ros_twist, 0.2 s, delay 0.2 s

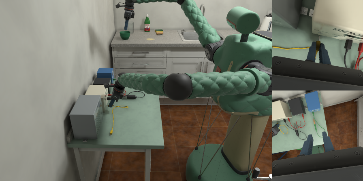R 696 -476 453, 20 -4 -98, -21 -98 0, 28. L 864 -83 50, 42 -9 -90, -21 -98 0, 11. Camera 886 1072 816, -14 -85 -50, -98 17 -2

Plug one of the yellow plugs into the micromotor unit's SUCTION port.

right_twist: {linear: {x: 0.000, y: 0.000, z: 0.000}, angular: {x: 0.00, y: 0.00, z: 0.00}}
right_gripper: {position: 0.028}
left_twist: {linear: {x: 0.000, y: 0.000, z: 0.000}, angular: {x: 0.00, y: 0.00, z: 0.00}}
left_gripper: {position: 0.000}
